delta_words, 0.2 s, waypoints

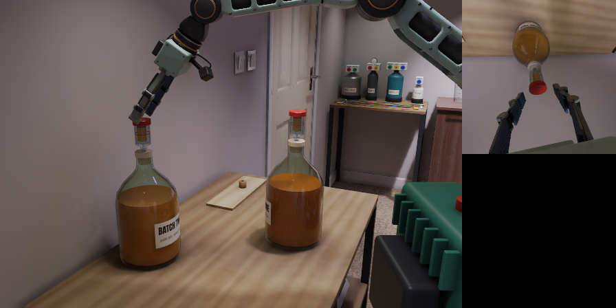R -207 191 988, -57 82 12, -18 1 -98, 71. Base. Camera 579, 0 29 96, 100 1 0

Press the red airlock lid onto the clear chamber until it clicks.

R right 20 up 24 near 3 tipaway 0 open 9 B500500500
